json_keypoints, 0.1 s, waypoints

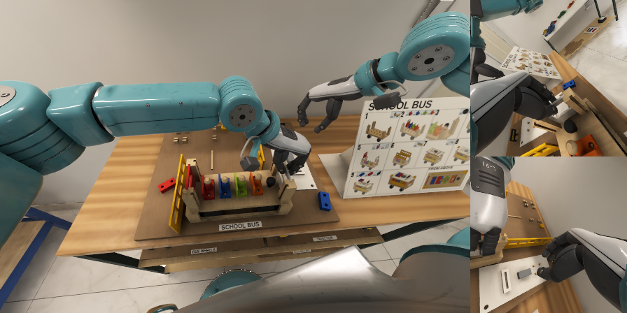R 418 -314 215, 1 -1 -100, 90 44 0, 23, tips 15 28 125, 24 66 125, 6 66 125. L 335 -209 160, -2 -9 -100, 12 99 -9, 1, tips 15 -39 124, 24 -55 126, 6 -56 125. Base. Head -16 50. Camera 152 -22 482, 62 -18 -77, -28 -96 0
{"right": {"points": [416.9, -313.7, 334.6, 398.0, -323.8, 214.5, 437.1, -304.8, 214.6], "thumb": [15.0, 27.6, 124.8], "index": [23.6, 66.0, 124.9], "middle": [6.0, 66.2, 125.1]}, "left": {"points": [337.3, -197.9, 279.8, 336.7, -198.6, 159.4, 334.1, -219.6, 161.4], "thumb": [14.9, -39.3, 124.5], "index": [24.4, -54.8, 125.9], "middle": [6.2, -56.4, 125.0]}, "base": [0.0, 0.0, 0.000], "head": [-0.286, 0.873]}

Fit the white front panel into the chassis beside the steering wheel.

{"right": {"points": [420.9, -310.8, 338.6, 400.6, -322.2, 218.5, 442.5, -300.5, 218.6], "thumb": [15.0, 24.6, 123.8], "index": [23.6, 69.0, 124.8], "middle": [6.0, 69.2, 125.1]}, "left": {"points": [337.6, -198.0, 279.3, 336.8, -199.2, 158.9, 334.4, -219.0, 160.8], "thumb": [15.9, -42.3, 123.5], "index": [23.4, -52.8, 124.9], "middle": [6.0, -54.9, 123.9]}, "base": [0.4, 0.3, 0.000], "head": [-0.283, 0.872]}
